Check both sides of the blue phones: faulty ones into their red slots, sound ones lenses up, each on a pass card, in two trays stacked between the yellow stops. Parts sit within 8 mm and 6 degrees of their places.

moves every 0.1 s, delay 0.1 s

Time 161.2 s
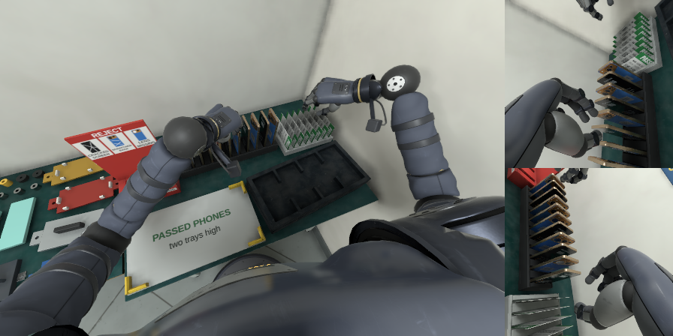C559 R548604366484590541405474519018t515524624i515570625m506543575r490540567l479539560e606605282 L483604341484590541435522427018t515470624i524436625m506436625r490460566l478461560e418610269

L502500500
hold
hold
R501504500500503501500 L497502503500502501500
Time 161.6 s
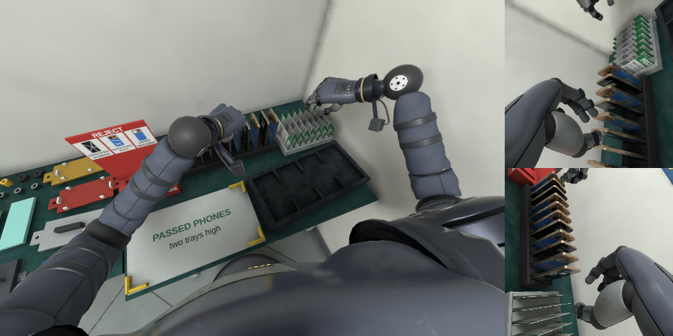C559 R549604366484590541405475519018t515524624i515570625m506543575r490540567l479539560e607604282 L483604341485590541435522427018t515470624i524436625m506436625r490460566l478461560e418610270

R503511501500507502500 L494505507500505503500
R508524500499513504500 L488511516500510506500
R512536500498520506500 L483516523501515509500
R515545500494524506500 L479520528501518511500
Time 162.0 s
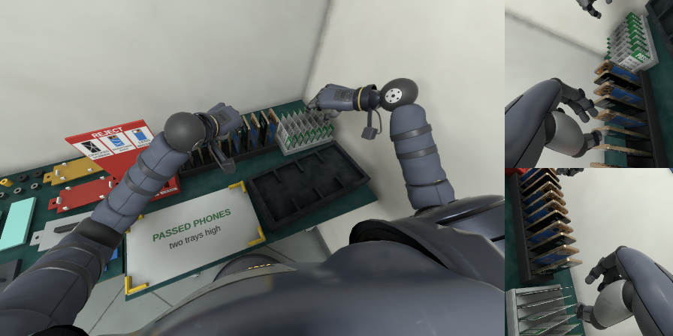C559 R552614366487590542412470537018t515524624i515570625m506543575r490540567l479539560e604611273 L479609347483588544424516437018t515470624i524436625m506436625r490460566l478461560e412607270

R516547501490526506500e480522472 L477522530501519512500
R516545503486526504500e480518485 L478522531500519512500
R516541503483524502500e485512497 L480520528500517510500
R518534504481522500500e491505508 L485514520501511507500
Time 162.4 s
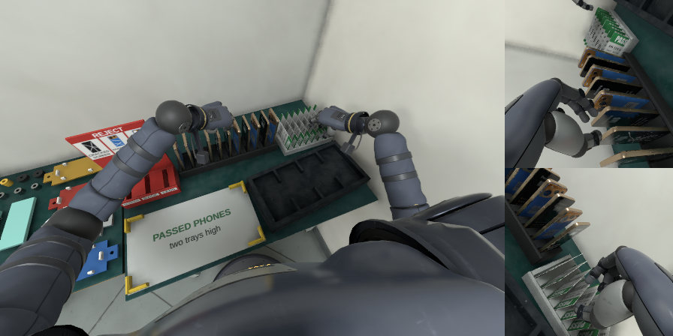C559 R559633367494596527434476571018t515524624i515570625m506543575r490540567l479539560e597618266 L470618360480585549408502460018t515470624i524436625m506436625r490460566l478461560e405599273

R520527503480520499500e494501514 L492508510501506504500
R521520503483516498500 L497503503
R520516502487511498500
R516511501492507499500
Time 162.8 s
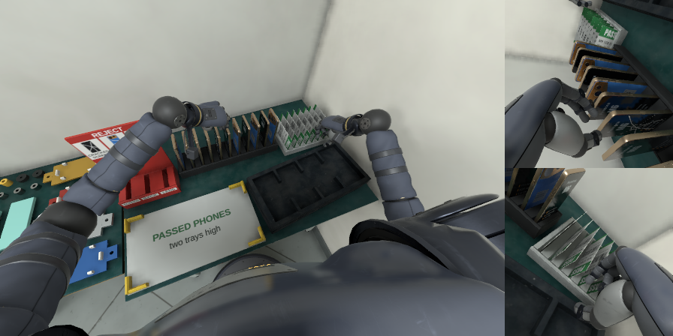C559 R568643367500600503453497588018t515524624i515570625m506543575r490540567l479539560e595618271 L467620363480584551406499465018t515470624i524436625m506436625r490460566l478461560e405598274

R509506501496503500500
R504502500
L500499500
hold
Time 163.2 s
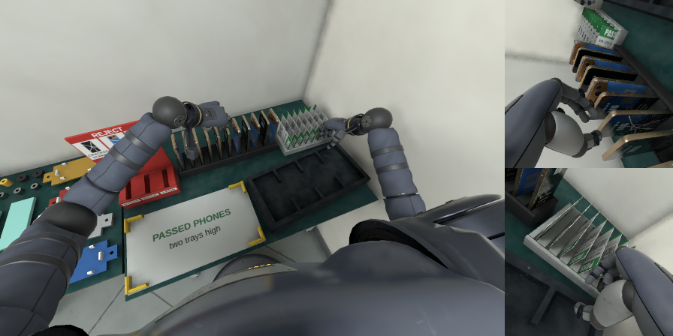C559 R571645367500600499456500590018t515524624i515570625m506543575r490540567l479539560e596617272 L467620363480584551406499465018t515470624i524436625m506436625r490460566l478461560e405598274

hold
L500504502
L499509504
L498515504499500500500
L498518503t500495500i500504500m500504500
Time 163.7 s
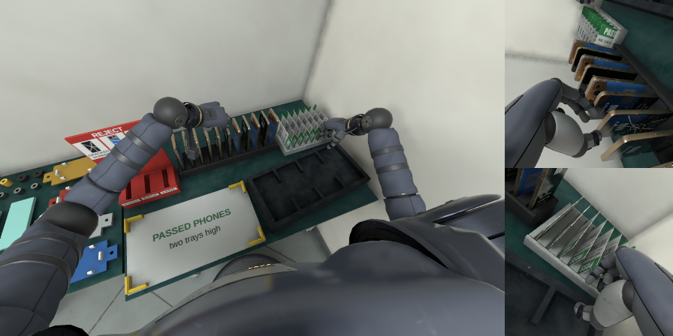C559 R571645367500600500456500590018t515524624i515570625m506543575r490540567l479539560e596617272 L467622364480584551406499465018t515470624i524436625m506436625r490460566l478461560e405598274

L499516501
L499511500t500495500i500504500m500504500
Lt500495500i500505500m501504501
L500503500t500499500m501501501
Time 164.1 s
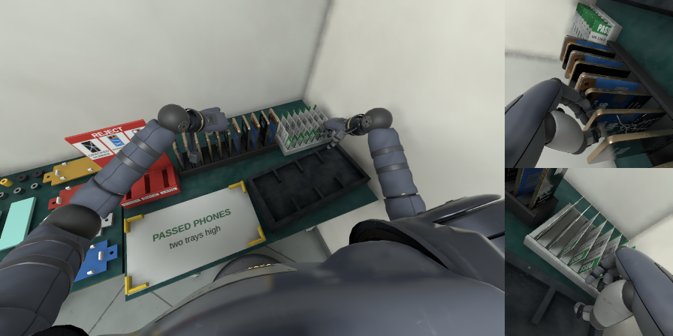C559 R571645367500600500456500590018t515524624i515570625m506543575r490540567l479539560e596617272 L467627365480584550406499465009t515465624i524441625m506442624r490460566l478461560e406600273

Lt500501500i500505500m500498500
Lt500497499i499501499m500501499
Lt501491498i499502499m500503499r500500499l501500499
Lt502486496i499503498m500504499r500500497l501500497
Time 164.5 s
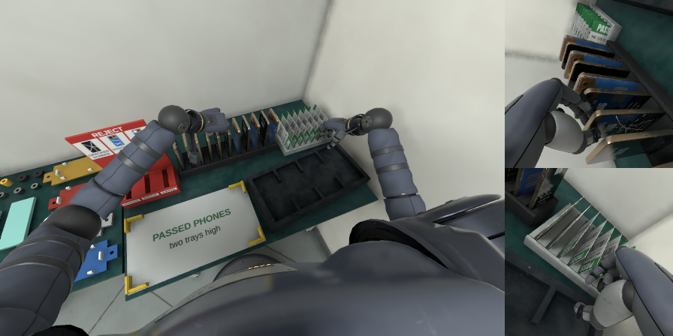C559 R571645367500600500456500590018t515524624i515570625m506543575r490540567l479539560e596617272 L467628365480584550406499465006t514465625i524443625m506443625r490460566l478461560e406600273

Lt502485495i499505498m500506498
Li499506498r500500497l501500497
L500501500r500500497l501500497
L500499500t502487496r500500497
L501495500
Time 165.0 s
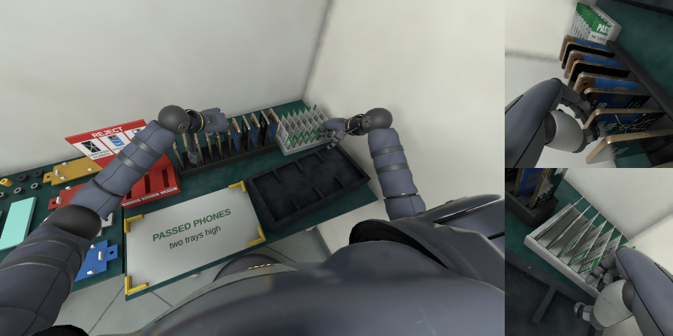C559 R571645367500600500456500590018t515524624i515570625m506543575r490540567l479539560e596617272 L467628365480584550406499465005t515463624i524443625m507443625r490460562l479461556e406600273

L501485500r500500497l500500498
R500500500 L502475500
L502471498
L504472494r500499498l500499498
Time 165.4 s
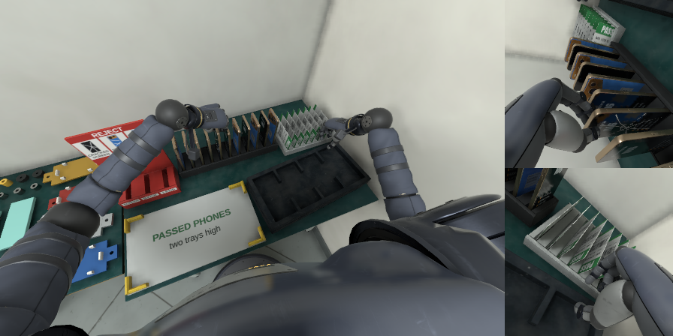C559 R571645367500600500456500590018t515524624i515570625m506543575r490540567l479539560e596617272 L467621365480584550406499465005t515463624i524443625m507443625r490460559l479461553e405597275

L507477484
L510485473
L512492463r500499499l500499499
L511496457
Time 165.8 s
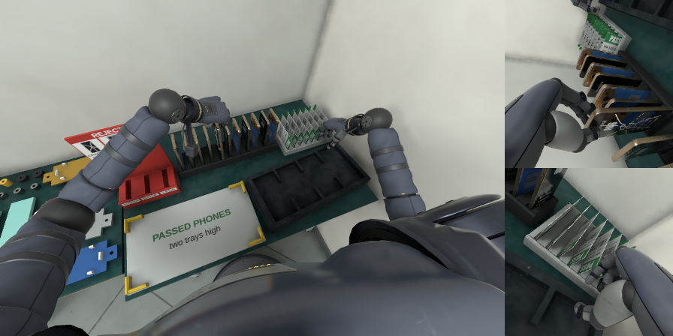C559 R571645367500600500456500590018t515524624i515570625m506543575r490540567l479539560e596617272 L470612356480584550406499465005t515463624i524443625m507443625r490459557l479460552e403597273

L499499459
L485500464501500499500r499499499l500499499
L467500471
L454500476501500499500
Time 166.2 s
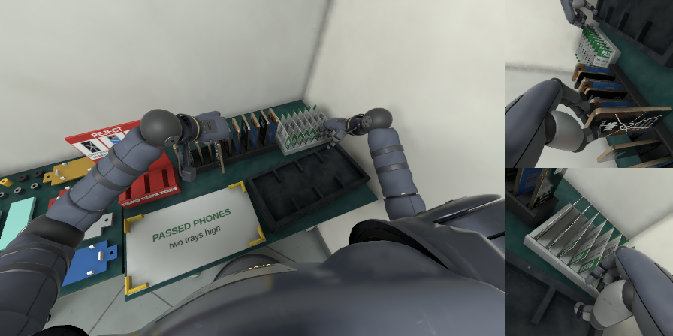C559 R571645367500600500456500590018t515524624i515570625m506543575r490540567l479539560e595617272 L468612340481584551406500465005t515463624i524443625m507443625r490458556l478458551e394599262

L448500480501500500500
L449500481501500500500
L449500481501500500500
L447500480502500499500
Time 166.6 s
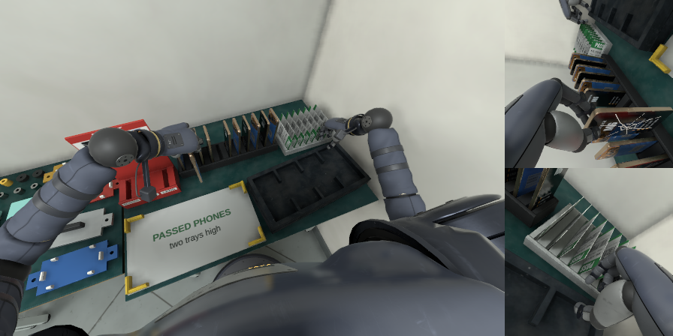C559 R571645367500600500456500590018t515524624i515570625m506543575r490540567l479539560e596617272 L447612331481583553406501465005t515463624i524443625m507443625r490458556l478458551e378593243

L445500479
L445500479501500500500
L446500480502500500500
L446501481502500499500
